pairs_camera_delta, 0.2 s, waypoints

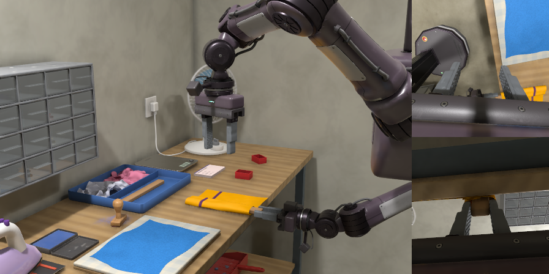R 166 230 1457, -90 -10 43, -44 22 -87, 27. L 31 20 1096, 2 97 24, -73 -15 67, 59. Base. Camera 1405, -1 -97 -24

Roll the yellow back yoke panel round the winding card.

R: position x=-2 y=+0 z=-4 rotation rx=+0.0 ry=-0.1 rz=+0.1 grip=-6 | L: position x=+0 y=+0 z=+0 rotation rx=+0.0 ry=+0.0 rz=+0.1 | base forward=+0 left=+0 turn_left=+0.0
